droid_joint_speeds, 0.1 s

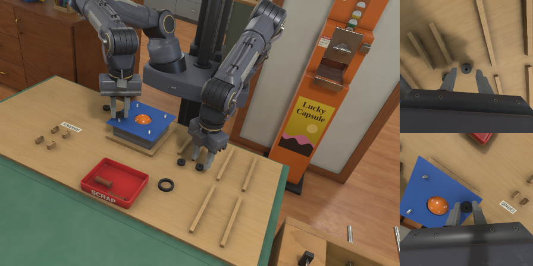R joints 24 61 63 76 -69 88 -166, 562 -162 105, 0 0 -100, 48 -88 0, 25. L joints -14 60 -7 61 -15 64 -20, 615 110 52, 0 0 -100, 60 80 0, 41. Torso joints 536. Base. Camera 1283 116 634, -81 -3 -59, -17 97 18

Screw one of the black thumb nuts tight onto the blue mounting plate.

[0.01, 0.03, -0.03, 0.05, -0.02, -0.06, 0.04, 1.00, 0.00, 0.00, 0.00, 0.00, 0.00, 0.00, 0.00, 0.62, 0.000, 0.000, 0.000, 0.00]
